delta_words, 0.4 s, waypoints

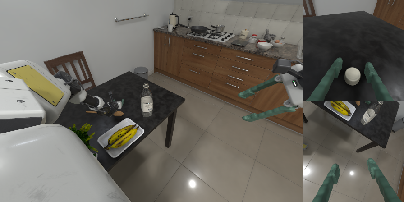R 321 304 325, -32 86 40, 11 -39 91, 70. L -273 722 823, -4 50 87, 100 0 5, 56. Head 42 41. Camera 744, 0 66 76, 100 0 0

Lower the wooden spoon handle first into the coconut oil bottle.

R right 0 tipaway 0 L up 6 near 3 tipaway 0 open 1
